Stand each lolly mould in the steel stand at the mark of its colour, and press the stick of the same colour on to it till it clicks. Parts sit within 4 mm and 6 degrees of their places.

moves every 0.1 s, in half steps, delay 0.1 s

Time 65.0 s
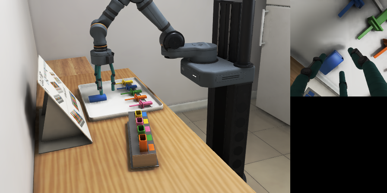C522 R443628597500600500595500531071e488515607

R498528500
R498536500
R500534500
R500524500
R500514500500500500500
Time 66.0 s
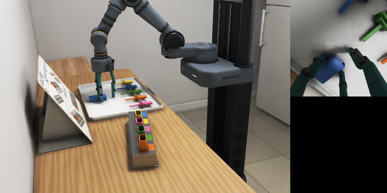C522 R443637597500600500595500531070e482520606

hold
hold
hold
hold
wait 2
R502490500506492502460
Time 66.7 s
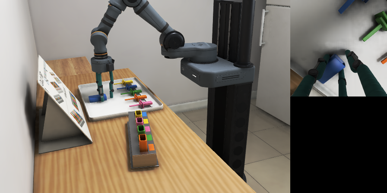C522 R443637597500600500595500531052e482520606

R504480498514484503460
R508474492522478503460
R511472485526476505500
R515472479528474507500
R519472475528472505500
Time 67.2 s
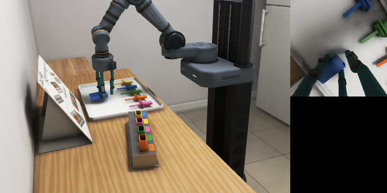C522 R445631595495599516588497547051e489516596

R521474471528472505500
R523478471528474507500
R523480469528474507500
R523480469528472505500
R523480469528472505500
